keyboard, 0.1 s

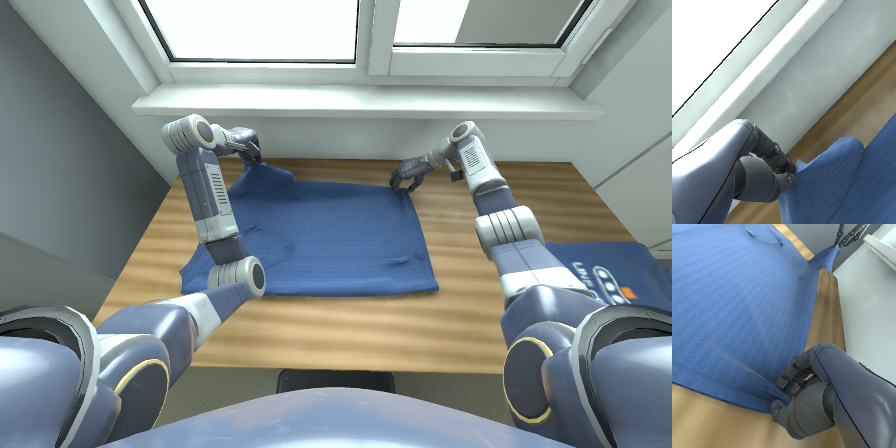R 231 574 522, -2 100 4, -100 -2 8, 14, tips 16 36 122, 21 64 124, 4 66 124, -12 64 122, -28 66 109. L -237 444 524, 0 98 20, -25 20 -95, 0, tips 15 -40 125, 21 -52 126, 6 -50 126, -13 -47 122, -28 -48 109. Base. Head 0 56. Camera 1388, 0 83 56, 100 0 0

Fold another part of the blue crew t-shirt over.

R> z2 thumb 0 -2 0
